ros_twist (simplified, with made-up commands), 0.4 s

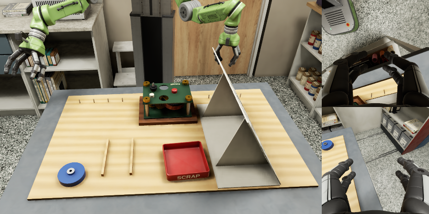R 785 -326 184, 75 -14 -65, -18 -98 1, 104, tips 18 -60 147, 18 60 147, -18 60 147, -18 -60 147. L 362 457 79, 0 -1 -100, 23 97 -1, 38, tips 18 27 147, 18 -27 147, -18 -27 147, -18 27 147. Base. Camera 1553 351 698, -78 -14 -61, -17 99 -2

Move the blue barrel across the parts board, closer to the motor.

right_twist: {linear: {x: -0.004, y: -0.001, z: 0.002}, angular: {x: 0.00, y: 0.00, z: 0.00}}
right_gripper: {position: 0.103}
right_thumb: {thumb_x: 0.000, thumb_y: 0.000, thumb_z: 0.000}
right_index: {index_x: 0.000, index_y: 0.000, index_z: 0.000}
right_middle: {middle_x: 0.000, middle_y: 0.000, middle_z: 0.000}
right_ring: {ring_x: 0.000, ring_y: 0.000, ring_z: 0.000}
left_twist: {linear: {x: -0.003, y: 0.000, z: 0.001}, angular: {x: 0.00, y: 0.00, z: 0.00}}
left_gripper: {position: 0.038}
left_thumb: {thumb_x: 0.000, thumb_y: 0.000, thumb_z: 0.000}
left_index: {index_x: 0.000, index_y: 0.000, index_z: 0.000}
left_middle: {middle_x: 0.000, middle_y: 0.000, middle_z: 0.000}
left_ring: {ring_x: 0.000, ring_y: 0.000, ring_z: 0.000}
cmd_vel: {linear: {x: 0.104, y: -0.003}, angular: {z: 0.134}}
